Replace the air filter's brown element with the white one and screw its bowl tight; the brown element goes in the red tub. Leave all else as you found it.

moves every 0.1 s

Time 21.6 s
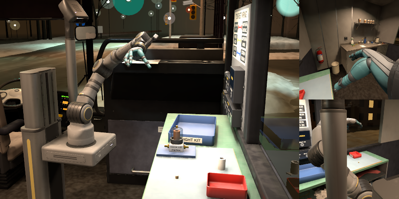C513 R488533573535564432422479441081t513490603i518589604m503590605e437549663

R500500499
B502496500
B506487500
B513474500
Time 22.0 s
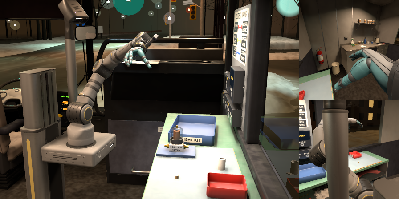C513 R488533570535564431422479441081t513490603i518589604m503590605e437549660

B519462500
B524452500
B527446500
B529443500
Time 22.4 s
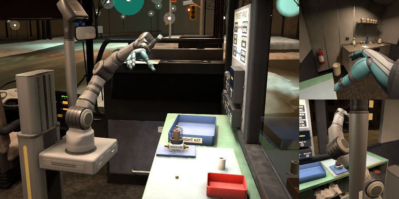C513 R493533547535564431422479441081t513490603i518589604m503590605e441549640

B529443499
B527447499
B523454500
B517465500
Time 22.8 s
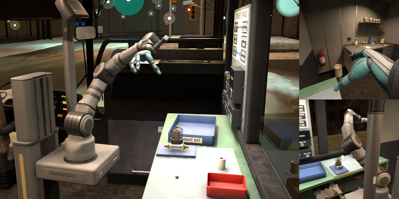C513 R497533526534564432422479441081t513490603i518589604m503590605e446549617

B511477500
hold
hold
hold
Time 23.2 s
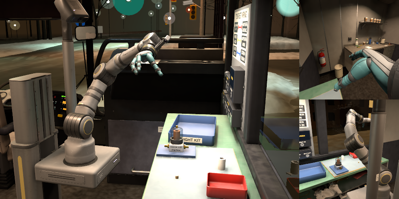C513 R498533520534564431422479441081t513490603i518589604m503590605e447549610

hold
hold
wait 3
R500499500
R499497501500499499500
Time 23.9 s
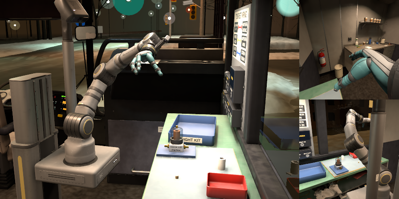C513 R498533520534564431422479441081t513490603i518589604m503590605e447549611

R498495504501497498500
R497492506502496497500
R496490508502495496500e483492500
R495487510503494495500e479490499
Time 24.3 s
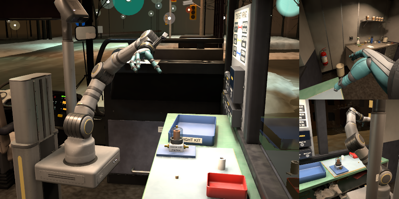C513 R497531523539564434423483438081t513490603i518589604m503590605e444548611

R494486510504492494500e474489497
R492486510505490493500e472489496
R492487509507489493500e469488493
R492489507508489493500e468487490
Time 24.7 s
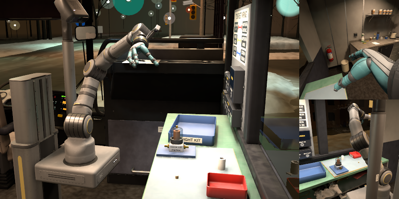C513 R496527526549564440428490431081t513490603i518589604m503590605e435544610

R493492505509488493500e467487485
R495496502510487494500e467487481
R497500500512486495500e469487476
R502505497513486496500e473487472
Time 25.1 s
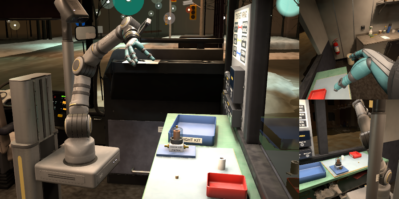C513 R494524529562565455439503421081t513490603i518589604m503590605e424539604

R507512495515485498500e477488468
R513519495515485501500e482489464
R520525496515484503500e488490462
R526531498515484505500e496491461
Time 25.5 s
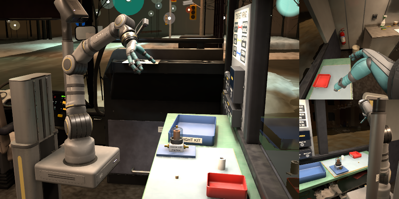C513 R497529529569570481455520413081t513490603i518589604m503590605e417535593

R532537502514484508500e503493463
R536542507513484510500e510495465
R539547514511484512500e517497469
R541550521509483514500e522498474
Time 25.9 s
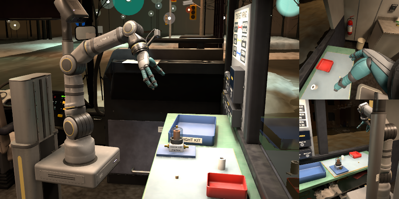C513 R508543531562578505469530410081t513490603i518589604m503590605e419533580

R541552528507483515500e527500480
R539552534505483516500
R536551539502484517500
R532549543500485517500
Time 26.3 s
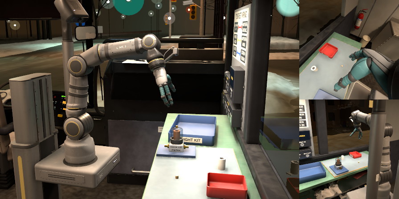C513 R521561543544588521481531407081t513490603i518589604m503590605e429534575

R527547546497485516500e531505507
R522544547496485515500e528506514
R518540549493485514500e526506521
R515537551492485514500e524507524
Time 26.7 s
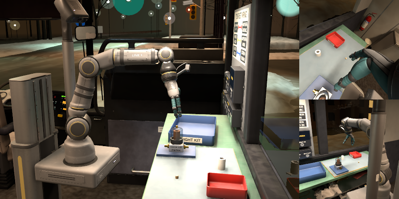C513 R528577558523595523492525403081t513490603i518589604m503590605e439536578

R511530547491487512500e519507525
R507526543491487510500e514508525
R504521540490488508500e510508525
R502518537491489506500e506507524
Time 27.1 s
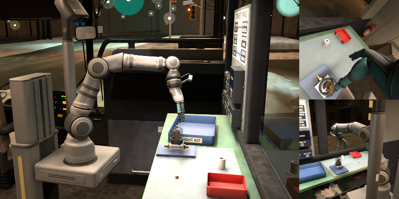C513 R531587573508599514505514401081t513490603i518589604m503590605e445538586

R500514533491491505500e504506523
R499511528492492504500e502506521
R499508524493493503500e501505518
R499506519494494502500e500505514
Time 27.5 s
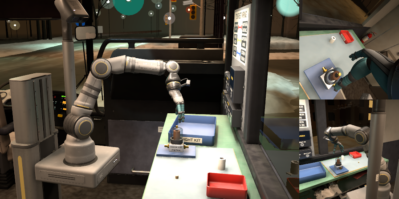C513 R530591583502600505514505401081t513490603i518589604m503590605e446540594

R499503514496496501500e500503511
R499502509497497501500
hold
hold
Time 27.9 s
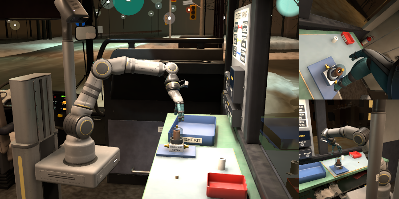C513 R530592588500600500519500402081t513490603i518589604m503590605e445541597

hold
R500500499
hold
hold
R500500498
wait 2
R498507493500506500500
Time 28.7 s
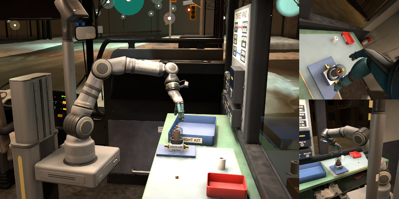C513 R530592588500600500519500402081t513490603i518589604m503590605e445541597

R496515488500513500500t500502501i500498501m500497500
R496523486500517500500t500508501i500492501m500492500
R496527488500518500500t500511501i500489501m500488500
R498529493500518500500t500507502i500495501m500496500
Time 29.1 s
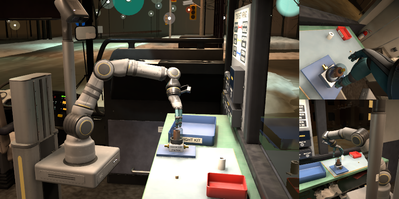C513 R529598584500600500503500400072t513497605i518581606m503582605e448543598

R499529496500517500500t500501500i500500499m500499500
R500528498500515500500t500504500i500496500m500496500
R500524499500513500500t500508499i500490500m500489500
R500516499t500508499i500488500m500488500
